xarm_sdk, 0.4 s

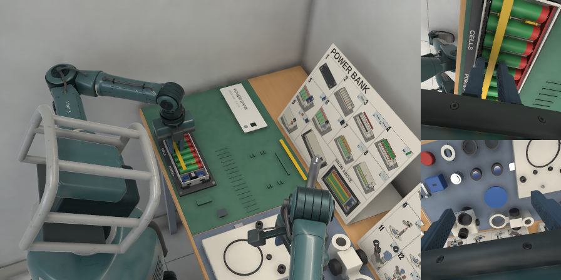R 376 -178 270, 0 0 -100, 0 100 0, 110. L 305 376 41, 0 0 -100, 100 -1 0, 19. Base. Camera 85 -511 1125, 23 61 -76, 93 -36 -1
right.set_servo_cartesian([376.3, -178.4, 270.2, -180.0, 0.0, -180.0])
right.set_gripper_position(850)
left.set_servo_cartesian([304.8, 375.8, 40.7, 179.8, 0.0, 89.7])
left.set_gripper_position(145)
base.move(0.0, 0.0, 0.0)

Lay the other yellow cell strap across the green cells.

left.set_servo_cartesian([320.7, 371.8, 51.9, 179.7, 0.0, 89.7])
base.move(-0.1, 0.1, 0.0)
